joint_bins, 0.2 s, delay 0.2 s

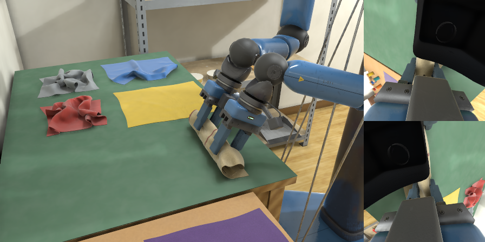R joints -30 -4 108 -15 -80 -58, 471 -54 830, 48 -2 -88, 88 -3 48, 30. L joints -27 -5 109 -12 -78 -65, 473 68 830, 48 -2 -88, -88 3 -48, 43. Torso joints 687. Base. Camera 808 668 1312, -30 -81 -50, -93 36 -2

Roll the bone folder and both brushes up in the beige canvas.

121 119 128 108 151 145 63 121 118 127 109 155 144 101 128 128 128 128
